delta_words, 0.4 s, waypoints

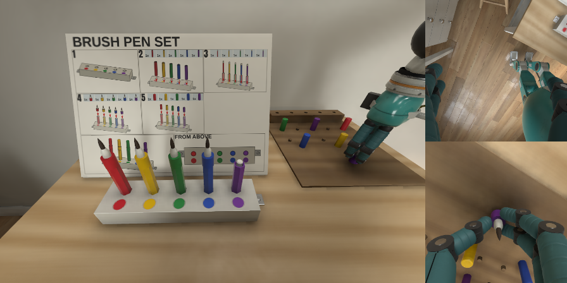R 345 241 277, 0 100 1, -84 0 -55, 8, tips 0 -13 145, 12 13 146, -12 11 147. L -410 -141 -45, 1 100 0, 91 -1 41, 126, tips 0 75 145, 12 -74 147, -12 -74 147. Base. Head -24 37. Camera 277, 0 60 80, 100 0 0

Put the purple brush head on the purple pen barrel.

R left 34 up 62 near 6 ccw 13 close 8t500510496i500492497m500491497 L right 0 B500500500 E501499
